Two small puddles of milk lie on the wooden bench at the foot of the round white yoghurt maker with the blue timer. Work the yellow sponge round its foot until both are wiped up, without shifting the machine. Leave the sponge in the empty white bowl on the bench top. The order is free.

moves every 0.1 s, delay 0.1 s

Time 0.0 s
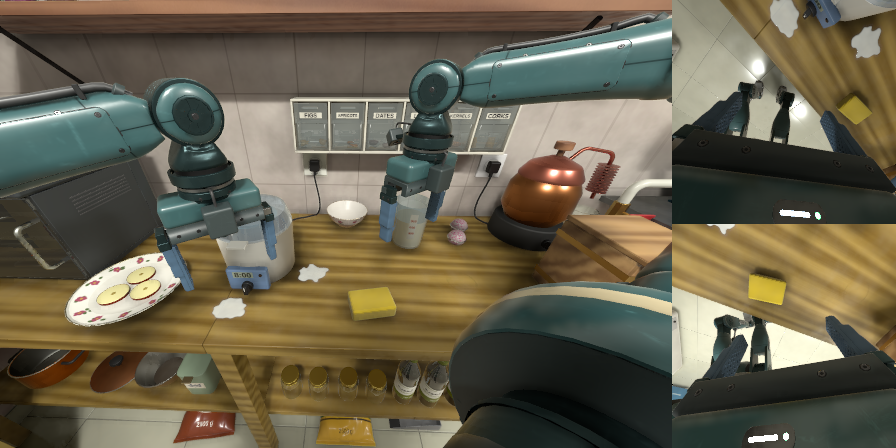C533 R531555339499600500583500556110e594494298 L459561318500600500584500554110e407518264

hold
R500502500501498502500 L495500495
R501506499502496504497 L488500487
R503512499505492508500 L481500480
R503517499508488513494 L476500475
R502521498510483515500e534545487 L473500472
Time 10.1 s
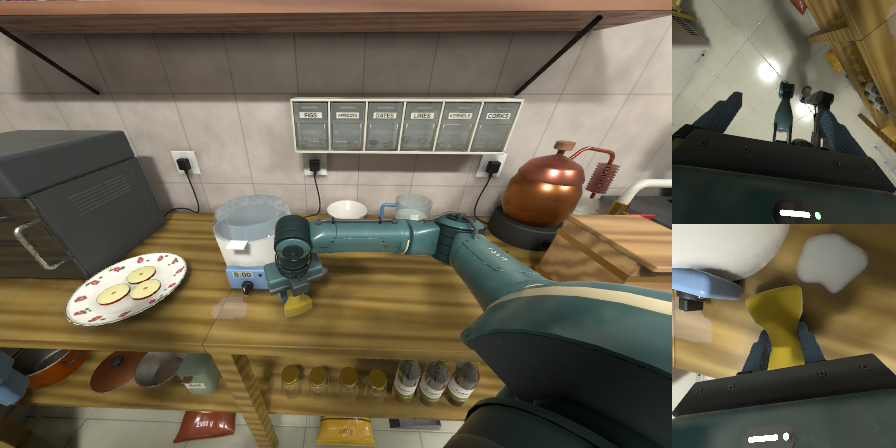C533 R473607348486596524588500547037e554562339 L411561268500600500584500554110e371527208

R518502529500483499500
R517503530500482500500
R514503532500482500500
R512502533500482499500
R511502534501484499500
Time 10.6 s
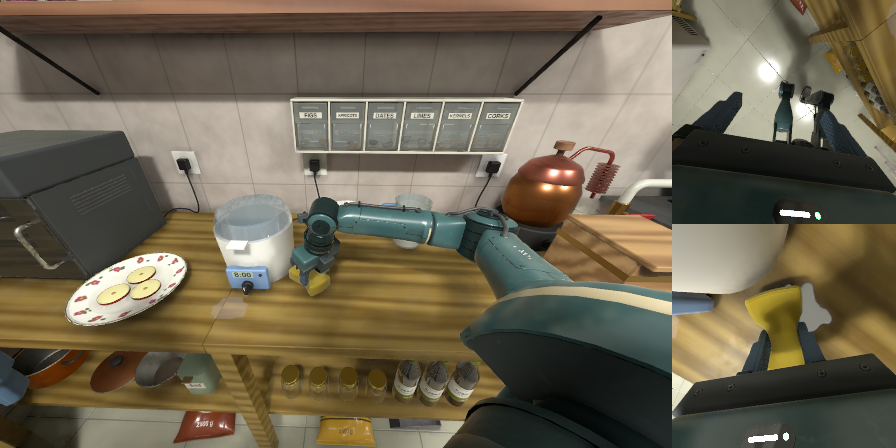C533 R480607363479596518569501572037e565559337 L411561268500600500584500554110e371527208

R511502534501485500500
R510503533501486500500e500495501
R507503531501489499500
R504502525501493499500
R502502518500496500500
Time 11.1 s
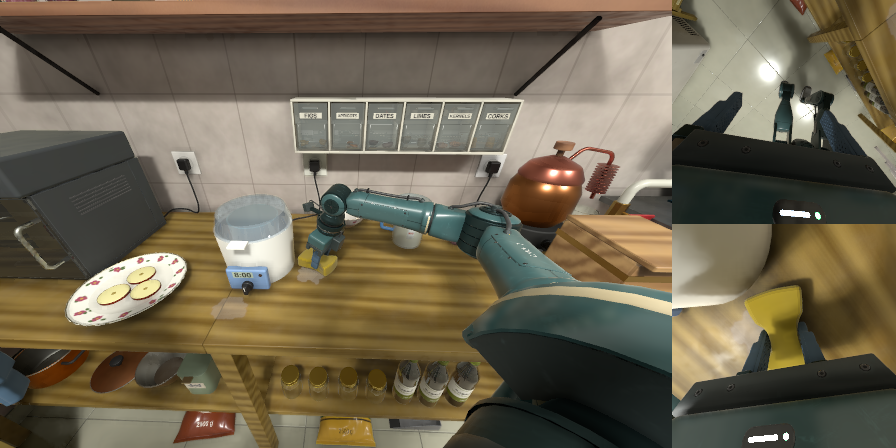C533 R485607379476596513550500587037e566557338 L411561268500600500584500554110e371527208

R501502510
hold
R500502502501500499500
hold
R501502502
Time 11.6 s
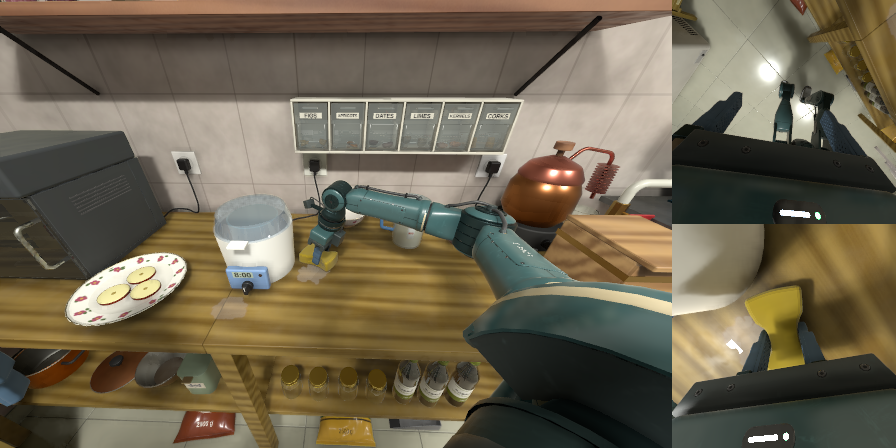C533 R485607382476596513548501588037e564557338 L411561268500600500584500554110e371527208

R502496502501500500500
R504488502501501500500
R506476502501502500500
R508465503501503501500
R511460509501505502500
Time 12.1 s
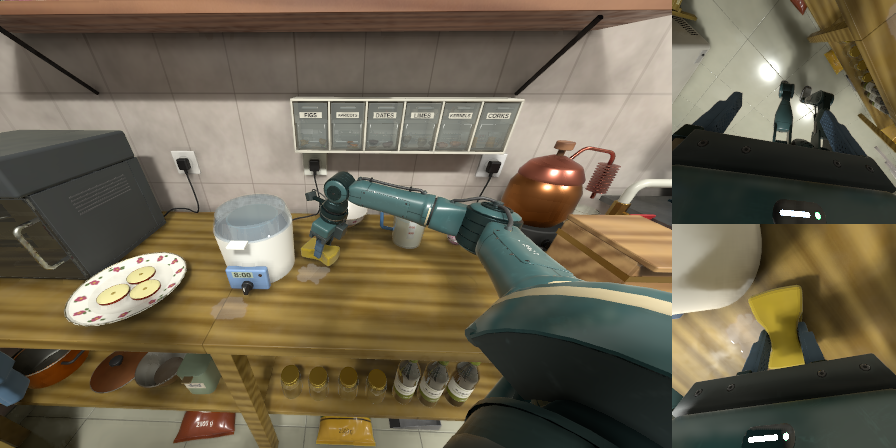C533 R487600382476596514550500587037e566555338 L411561268500600500584500554110e371527208

R513461518501507502500
R516470532502509503500
R517483543503511503500
R517492550503512503500
R516496551503512503500e485494505
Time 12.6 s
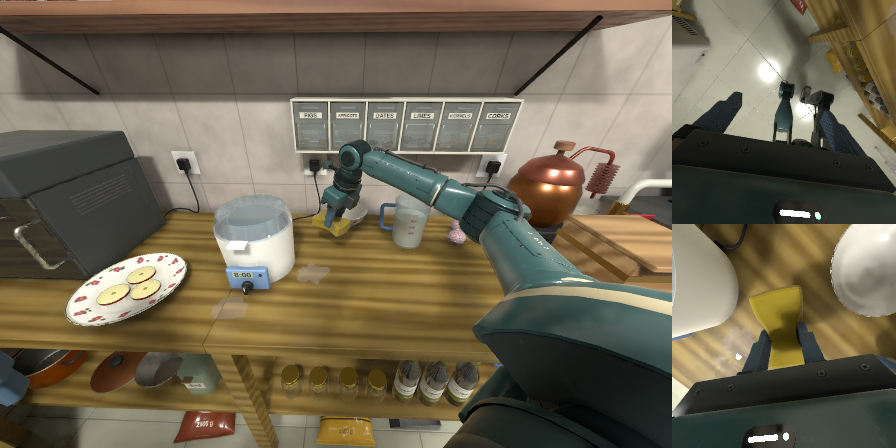C533 R495584398474594522563500577037e566550338 L411561268500600500584500554110e371527208

R515498550504511503500e483492505
R515498551504512503500e476493506
R515500549504512502500
R514501546504511502500
R512511538504509502500
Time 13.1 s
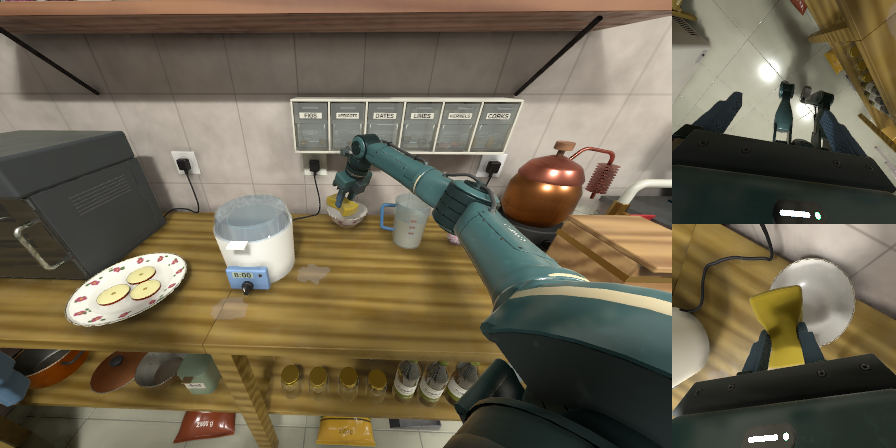C533 R503584425474591532578501562037e554547341 L411561268500600500584500554110e371527208

R509524528504508501500
R506530516503506500500
R502529506
R500524501501502500500
R499517500
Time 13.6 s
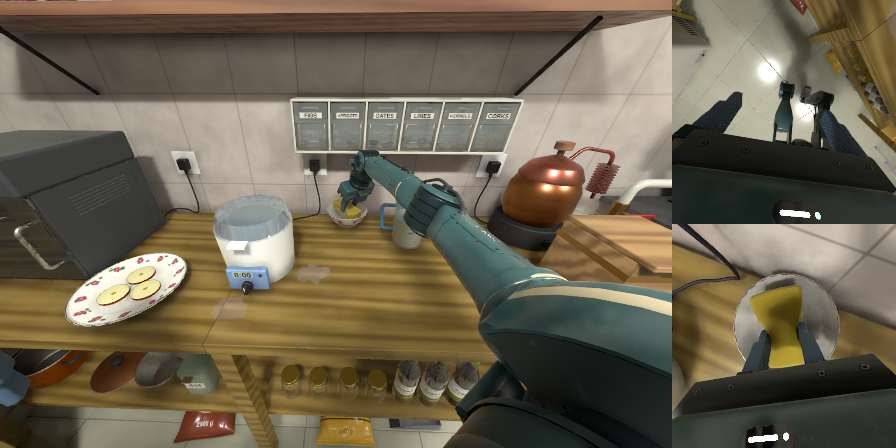C533 R506596435476589538585500553037e542549342 L411561268500600500584500554110e371527208

R500509500
R500504500
hold
hold
R500500500500500500535
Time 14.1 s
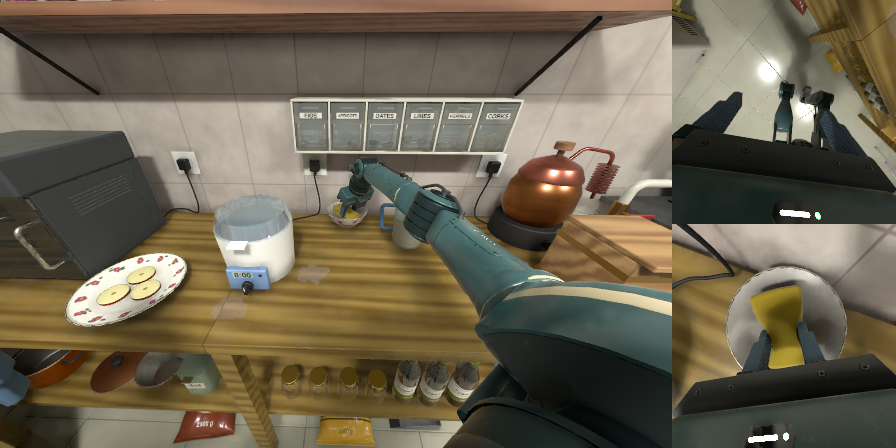C533 R506599435476589539585500553037e542551342 L411561268500600500584500554110e371527208

hold
hold
hold
hold
hold
